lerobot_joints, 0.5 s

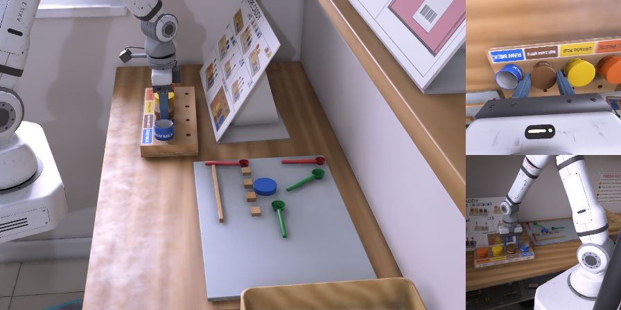R joints -17 23 123 0 33 37, 469 127 893, 0 0 -100, 34 94 0, 51. Torso joints 481. Camera 65 -1147 1626, 35 76 -55, 91 -42 1
{"j1.pos": -17.3, "j2.pos": 23.3, "j3.pos": 123.2, "j4.pos": 0.2, "j5.pos": 33.5, "j6.pos": 37.1, "grip.pos": 47, "t1.pos": 480.6}

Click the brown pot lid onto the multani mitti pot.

{"j1.pos": -17.2, "j2.pos": 22.5, "j3.pos": 123.1, "j4.pos": 0.0, "j5.pos": 34.6, "j6.pos": 37.2, "grip.pos": 38, "t1.pos": 480.0}
